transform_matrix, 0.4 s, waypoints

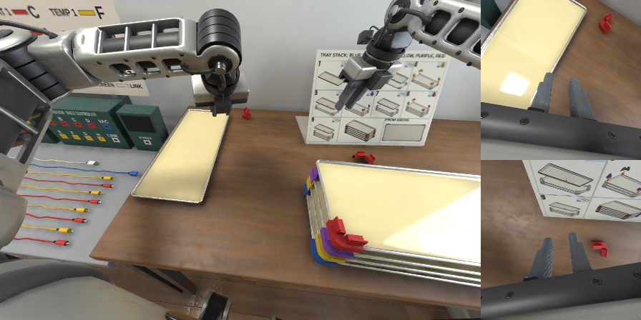R 630 -127 1051, 19 12 -97, 52 -85 0, 24. L 490 193 1054, 51 27 -82, 47 -88 0, 24. Base. Camera 117 24 1281, 67 21 -71, 29 -96 0
right matrix: 0.831 0.521 0.193 0.630 0.508 -0.854 0.116 -0.127 0.226 0.001 -0.974 1.051; gripper: 0.024
left matrix: 0.723 0.468 0.508 0.490 0.384 -0.883 0.268 0.193 0.574 0.002 -0.819 1.054; gripper: 0.024
base: 0.000 0.000 0.000

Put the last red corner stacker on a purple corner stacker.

right matrix: 0.832 0.521 0.193 0.631 0.508 -0.854 0.115 -0.127 0.224 0.002 -0.974 1.052
left matrix: 0.723 0.468 0.509 0.490 0.384 -0.884 0.267 0.194 0.575 0.003 -0.818 1.054
base: 0.004 0.000 -0.131
